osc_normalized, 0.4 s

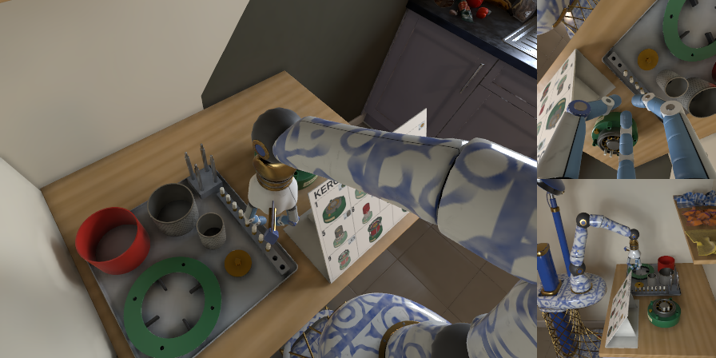R 450 73 1082, 0 -1 -100, 95 32 -1, 19, tips 0 -17 146, 15 9 146, -16 9 146. Base. Camera 264 264 1636, 39 -37 -84, -62 -78 5

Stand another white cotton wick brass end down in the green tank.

[-0.016, -0.024, -0.589, 0.015, 0.004, -0.182, 0.73, 0.000, 0.000, 0.000, 0.000, 0.000, 0.000, 0.000, 0.000, 0.000, 0.000, 0.000, 0.000]
